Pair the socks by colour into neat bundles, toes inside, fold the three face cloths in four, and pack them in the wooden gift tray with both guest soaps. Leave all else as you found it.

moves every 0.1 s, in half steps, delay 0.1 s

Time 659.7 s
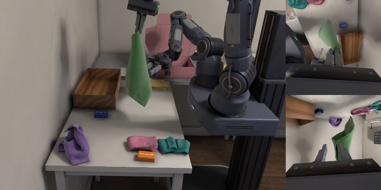C525 R505607541437521425577500436037e554565656 L495557515485598509405483526004e569506466

L502498498500498500500
hold
hold
hold
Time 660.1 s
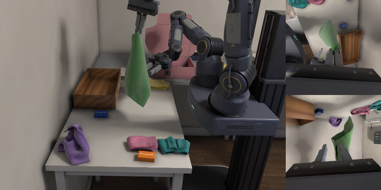C525 R505607541438521425577500436037e554565656 L495557515485598509405483525004e569506466

hold
hold
hold
hold
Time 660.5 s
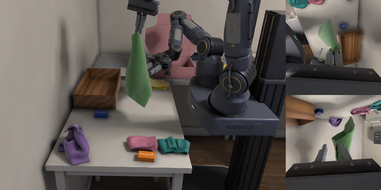C525 R506607540438521425577500436037e554565656 L495557515485598509405483525004e569506466

hold
R501496496500502500500
R497492493500502500497
R496486491500502502500
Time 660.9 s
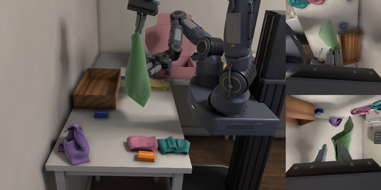C525 R505607540437521425577500436037e554564655 L495557515485598509405483525004e569506466

R492480488500504502500
R489478485500506502495
R486474481500506502496
R484474480500506502500
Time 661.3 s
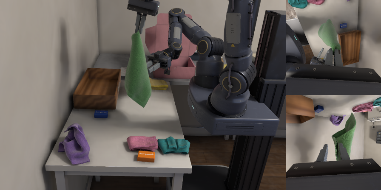C525 R504604538435520427575500434032e550560652 L495557515485598509405483525004e569506466

R482476480498504502500
R482480478498504502500
R480482476498504502500
R480486476500504502500
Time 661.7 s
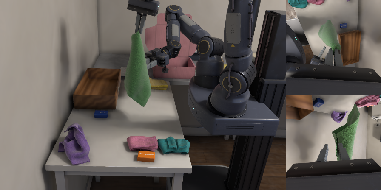C525 R499599534432519429573500431030e544556647 L495557515485598509405483525004e569506466

R478488475500504502497
R478492475
R476496475498502502500
R477500473497502504500
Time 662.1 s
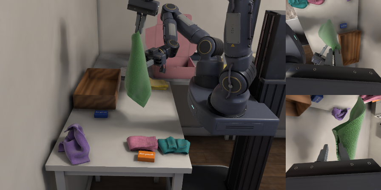C525 R495597529430518430571500429030e538554641 L495557515485598509405483525004e569506466

R478502475497500504500
R480502478
R484504480498500502500
R491502486498500502500
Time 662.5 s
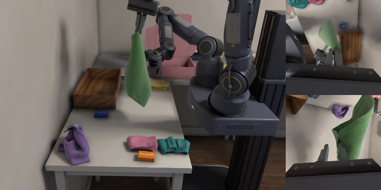C525 R489597524430515430571500429027e531558637 L495557515485598509405483525004e569506466

R495500493
R499498496
hold
hold
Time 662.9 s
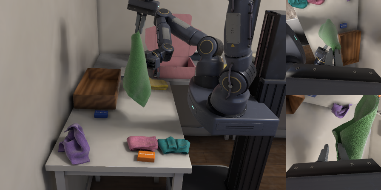C525 R488598522430514430571500429027e529560635 L495557515485598509405483525004e569506466

hold
hold
hold
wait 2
R500502500
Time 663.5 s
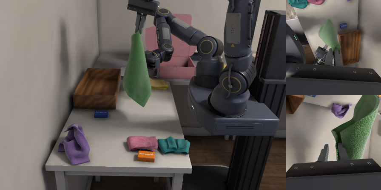C525 R488598522430514430571500429027e529560635 L495557515485598509405483525004e569506466

R500504498
R498508498500500502500
R497510495
R495516495498500502500
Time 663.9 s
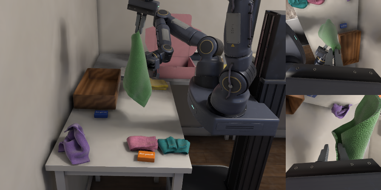C525 R487599522430513430571500429027e528562635 L495557515485598509405483525004e569506466

R495518493
R495518495498500502500
R495516495
R495516495500500502500
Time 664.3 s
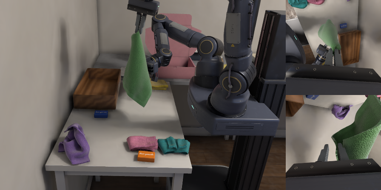C525 R486603521430512430571500429027e525568635 L495557515485598509405483525004e569506466

R497514495500500502500
R499510496
R498506498498500502491
R500502498
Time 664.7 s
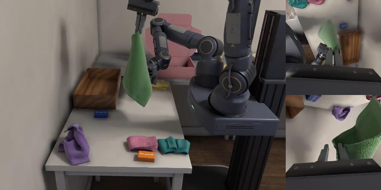C525 R485606520430511430571500429027e524573634 L495557515485598509405483525004e569506466

R504500499500500500482
R507498495
hold
R503498496500500500497
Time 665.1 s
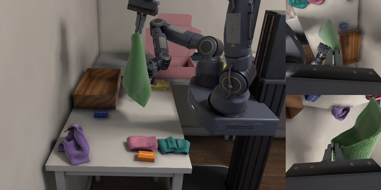C525 R485606519430510430571500429009e523574634 L495557515485598509405483525004e569506466

hold
hold
hold
hold
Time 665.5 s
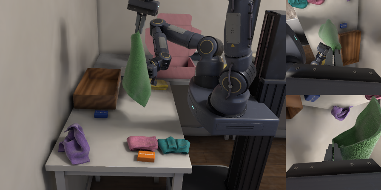C525 R485606519430510430571500429004e523574634 L495557515485598509405483525004e569506466

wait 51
R504498503502498500500 L502500498500504500500
R505498505502496498500 L502500498498508502500
R506496511505496497500 L503500496496516501500
R507496514505494495500 L503500496496524501500
R507494518507490493500 L503500495496530501500
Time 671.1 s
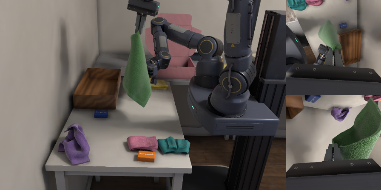C525 R486605520431512429572501431004e525571636 L495557515485598509407483531004e569506466

R508494520509488494500 L503502495493534503500
R510494522511490494500 L505502493493538503500
R512494523512490492500 L507502493493540503500
R512492521512488492500 L505504493493538503500
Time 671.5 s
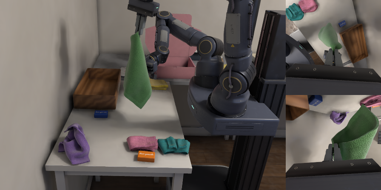C525 R487605525437520425577501436004e532563640 L496558514485599508417483553004e569506465

R512492521512488492500 L505504493493538503500
R510492520512488492500 L505504493494538501500
R512490521512488492500 L507504493494538501500
R512490521512488492500 L507506493493538503500
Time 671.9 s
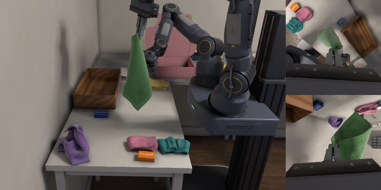C525 R489603529445530422582502443004e541552643 L497559513486599508435485574004e569506464

R514490521512488492500 L507506493493538503500
R514488521512488490500 L509506494494538501500
R514490519512488490500 L509508494496538501500
R514488519514488493500 L510508492496538501500
